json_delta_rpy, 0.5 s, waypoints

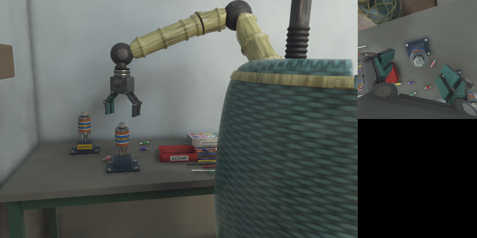R 700 -166 228, 0 0 -100, 97 23 0, 104. Base. Camera -58 634 433, 52 -83 -20, -85 -53 3

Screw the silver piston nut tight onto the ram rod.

{"arm": {"position": {"x": -87.6, "y": -8.0, "z": 62.5}, "rotation": {"roll": -0.1, "pitch": 0.0, "yaw": 0.1}, "grip": 1.00}}
